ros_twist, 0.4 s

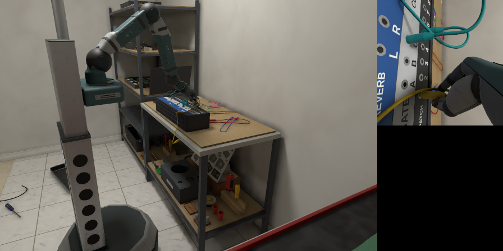R 615 16 924, 40 -42 -81, 78 63 6, 0, tips 11 41 122, 16 54 125, 6 45 65. Base. Camera -189 -1230 1339, 48 80 -35, 86 -51 0

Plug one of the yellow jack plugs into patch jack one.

twist: {linear: {x: 0.000, y: -0.001, z: -0.020}, angular: {x: 0.00, y: 0.01, z: -0.01}}
gripper: {position: 0.000}
thumb: {thumb_x: -0.002, thumb_y: -0.001, thumb_z: 0.003}
index: {index_x: 0.000, index_y: 0.000, index_z: 0.000}
middle: {middle_x: 0.000, middle_y: 0.000, middle_z: -0.004}
cmd_vel: {linear: {x: 0.000, y: 0.000}, angular: {z: -0.003}}
